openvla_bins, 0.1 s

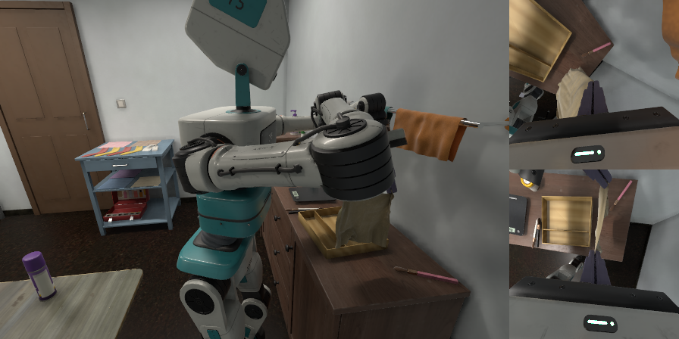R 238 68 687, 24 84 49, 13 47 -87, 2. L 405 57 711, 20 98 -5, 80 -19 -57, 2. Base. Camera 588, -2 -94 -35

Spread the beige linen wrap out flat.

128 128 128 128 128 128 0 128 128 128 128 128 128 2 128 128 128
